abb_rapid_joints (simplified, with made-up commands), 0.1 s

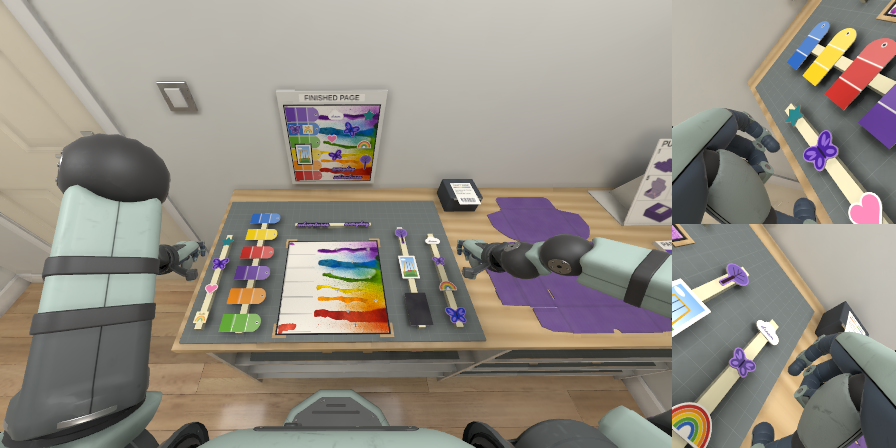R joints 135 68 23 118 33 21 -54, 471 -347 110, 0 0 -100, 100 0 0, 31, tips 13 9 91, 13 70 91, 5 36 62, -8 34 55. L joints 120 0 -47 115 -53 24 -20, 467 367 111, 0 -1 -100, -100 -1 0, 31, tips 13 -9 91, 13 -69 91, 5 -37 62, -8 -34 55. Torso joints 775. Base. Head 0 50. Camera 131 -1 684, 64 0 -76, 0 -100 0
T_ROB_R: MoveAbsJ [135.1,68.4,23.2,117.9,33.1,20.8,-53.6], v10, fine, tool0;
T_ROB_R: g_MoveTo 31.5;
T_ROB_R: Set_thumb [13.2,9.1,90.9];
T_ROB_R: Set_index [13.1,69.9,91.4];
T_ROB_R: Set_middle [5.3,36.5,62.2];
T_ROB_R: Set_ring [-8.5,33.8,55.4];
T_ROB_L: MoveAbsJ [119.9,0.4,-47.2,115.1,-53.0,23.6,-19.6], v10, fine, tool0;
T_ROB_L: g_MoveTo 31.2;
T_ROB_L: Set_thumb [13.2,-9.2,90.8];
T_ROB_L: Set_index [12.7,-69.3,91.2];
T_ROB_L: Set_middle [5.0,-36.6,62.2];
T_ROB_L: Set_ring [-8.2,-33.8,55.2];
Set_torso [774.5];
Set_base [0.0,0.0,0.0];
Set_head [-0.1,49.7];

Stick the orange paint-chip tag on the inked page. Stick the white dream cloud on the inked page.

T_ROB_R: MoveAbsJ [129.9,63.8,25.0,113.7,29.5,19.5,-52.3], v300, fine, tool0;
T_ROB_R: g_MoveTo 25.5;
T_ROB_R: Set_thumb [13.2,14.1,90.9];
T_ROB_R: Set_index [13.1,64.9,91.4];
T_ROB_R: Set_middle [5.3,36.2,63.0];
T_ROB_R: Set_ring [-8.6,34.5,55.4];
T_ROB_L: MoveAbsJ [119.2,-1.3,-45.5,117.4,-52.0,26.3,-19.5], v100, fine, tool0;
T_ROB_L: g_MoveTo 31.3;
T_ROB_L: Set_thumb [13.1,-8.9,90.5];
T_ROB_L: Set_index [13.0,-69.9,90.7];
T_ROB_L: Set_middle [4.8,-36.6,63.0];
T_ROB_L: Set_ring [-7.9,-33.8,56.0];
Set_base [-0.1,-0.2,0.0];
